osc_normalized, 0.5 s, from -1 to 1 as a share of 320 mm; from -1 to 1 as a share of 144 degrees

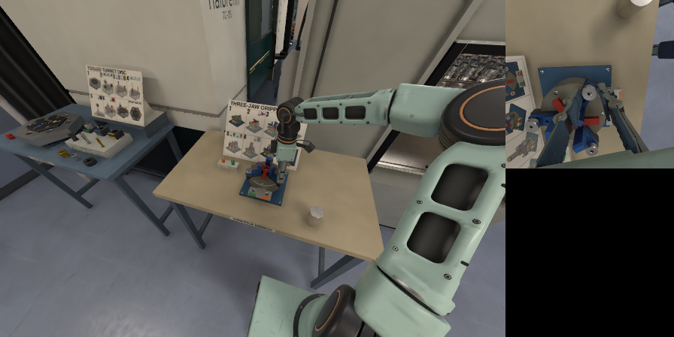R 468 187 137, 0 0 -100, -97 -22 0, 32. Base. Head 17 47. Camera -4 159 660, 66 20 -73, 30 -95 0

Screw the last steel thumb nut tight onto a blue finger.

[-0.002, 0.000, 0.019, 0.000, 0.000, 0.389, 0.54, 0.000, 0.000, 0.000, 0.000, 0.000]
